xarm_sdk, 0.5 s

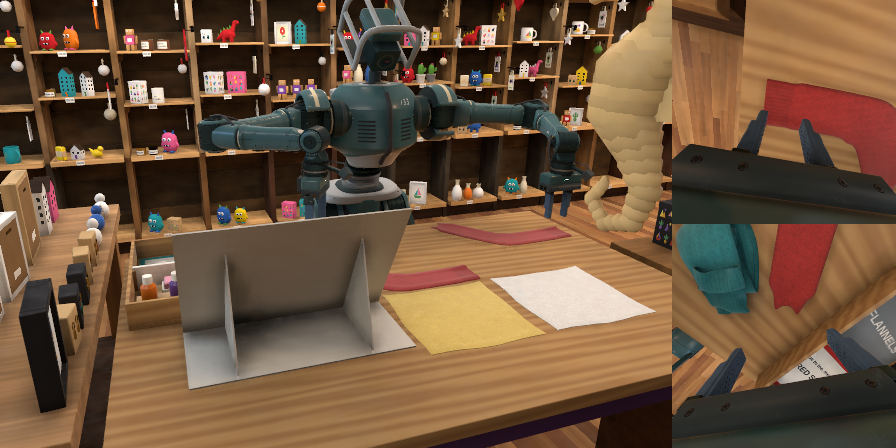R 373 -298 113, -1 0 -100, 86 -51 -1, 110. L 415 422 65, 0 0 -100, -3 -100 0, 43. Base. Camera 1632 -662 560, -90 30 -33, 32 95 -1
right.set_servo_cartesian([373.2, -297.9, 112.9, -179.7, 0.5, 59.1])
right.set_gripper_position(848)
left.set_servo_cartesian([415.3, 422.0, 65.4, 179.7, 0.1, -1.5])
left.set_gripper_position(336)
base.move(0.0, 0.0, 0.0)

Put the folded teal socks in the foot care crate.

right.set_servo_cartesian([377.3, -202.2, 95.1, -179.8, 0.5, 57.9])
left.set_servo_cartesian([415.1, 422.0, 65.4, 179.7, 0.0, -1.5])
base.move(0.0, -0.1, 0.0)
